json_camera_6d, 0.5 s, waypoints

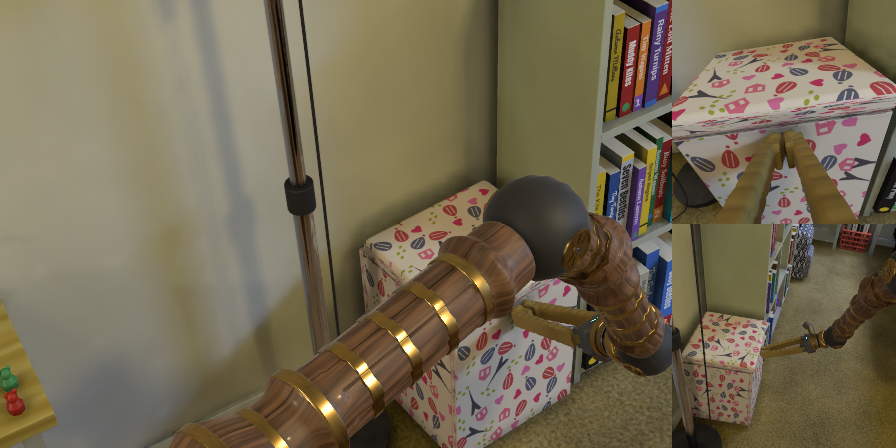R 359 169 2025, -44 -9 89, 83 -41 37, 0. Camera 1832, -9 -76 -65
{"arm": {"position": [0.359, 0.169, 2.025], "rotation": [-0.335, -0.907, -0.255, 0.831, -0.412, 0.374], "gripper": 0.000}}

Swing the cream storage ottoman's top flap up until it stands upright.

{"arm": {"position": [0.355, 0.149, 2.008], "rotation": [-0.332, -0.908, -0.257, 0.834, -0.410, 0.370], "gripper": 0.000}}
